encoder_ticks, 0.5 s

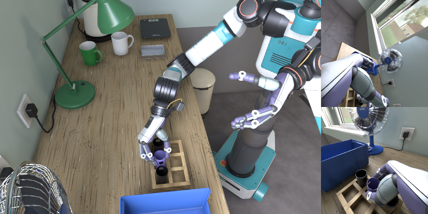R joints 39 32 -25 99 37 -69 64, 639 -158 65, 19 58 -79, 93 -37 -4, 30, tips 15 22 122, 21 66 123, 4 68 123, -12 62 120, -28 63 108. L joints 57 19 -37 131 16 -92 143, 532 -14 340, 57 -82 -6, -75 -55 36, 93, tips 15 10 122, 21 -103 119, 4 -105 123, -13 -106 119, -28 -101 98. Torso joints 411. Camera 939 94 725, -53 -43 -73, -63 78 0
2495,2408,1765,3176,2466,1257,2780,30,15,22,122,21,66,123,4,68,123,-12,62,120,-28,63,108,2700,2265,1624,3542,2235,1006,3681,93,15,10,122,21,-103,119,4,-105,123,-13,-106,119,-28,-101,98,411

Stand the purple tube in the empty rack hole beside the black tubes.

2503,2411,1769,3183,2472,1243,2782,36,15,18,122,21,69,123,4,71,123,-12,65,120,-28,67,108,2700,2265,1624,3543,2235,1005,3681,93,15,10,122,21,-103,119,4,-105,123,-13,-106,119,-28,-101,98,411
